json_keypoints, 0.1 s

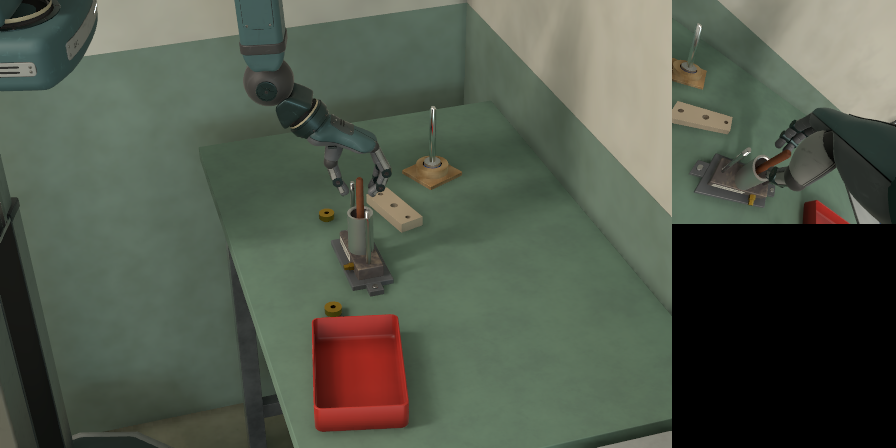R 557 3 150, 7 0 -100, 100 -2 8, 29, tips 15 25 124, 24 69 125, 6 69 125. Base. Camera 577 -1511 1090, -3 83 -55, 100 1 -4
{"arm": {"points": [547.9, 3.1, 270.1, 532.2, 3.3, 148.6, 581.5, 2.2, 152.3], "thumb": [14.9, 24.7, 124.0], "index": [23.8, 69.0, 125.1], "middle": [6.3, 69.2, 125.0]}, "base": [0.0, 0.0, 0.000]}

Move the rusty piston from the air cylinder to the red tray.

{"arm": {"points": [547.6, 3.0, 268.5, 532.0, 3.2, 146.9, 581.5, 2.1, 150.7], "thumb": [15.0, 25.2, 123.7], "index": [23.9, 68.5, 124.8], "middle": [6.2, 68.6, 124.6]}, "base": [-0.1, 0.0, 0.000]}
